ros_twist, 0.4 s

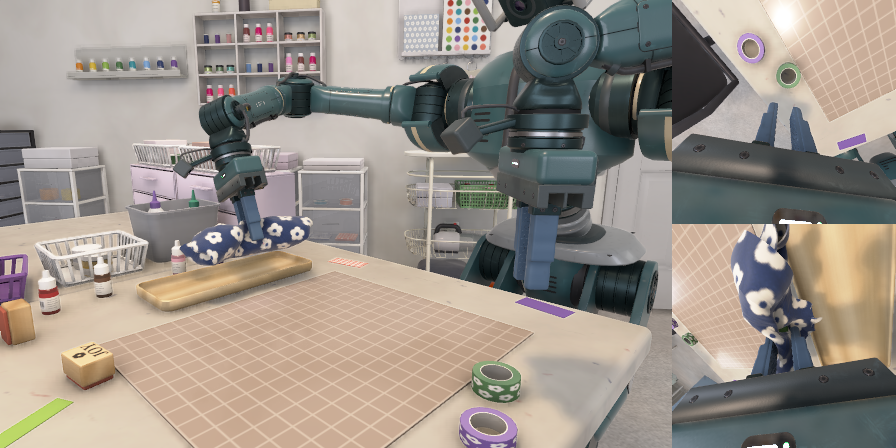R 488 -273 98, -1 37 -93, -13 -92 -36, 19. L 458 182 131, 1 -1 -100, -71 -70 0, 18. Base. Camera 889 360 271, -67 -71 -21, -73 68 -1

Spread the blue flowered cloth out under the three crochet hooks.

right_twist: {linear: {x: 0.004, y: -0.081, z: -0.096}, angular: {x: -0.01, y: -0.06, z: 0.21}}
right_gripper: {position: 0.010}
left_twist: {linear: {x: 0.000, y: 0.000, z: 0.000}, angular: {x: 0.00, y: 0.00, z: 0.00}}
left_gripper: {position: 0.018}
cmd_vel: {linear: {x: 0.000, y: 0.000}, angular: {z: 0.000}}
